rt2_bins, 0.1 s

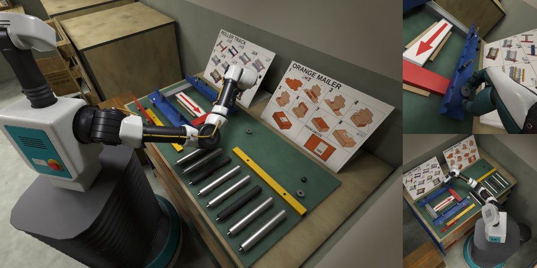R 543 -501 62, 0 0 -100, 79 61 0, 25, tips 15 28 124, 25 72 127, 6 64 125, -10 40 66, -21 39 59. Base. Camera -329 -589 757, 66 20 -73, 22 -97 -6

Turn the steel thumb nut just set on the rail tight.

0 132 129 128 128 129 129 199 128 126 128 128 129 128 128 130 128 128 128 128 128 128 128 128 128 128
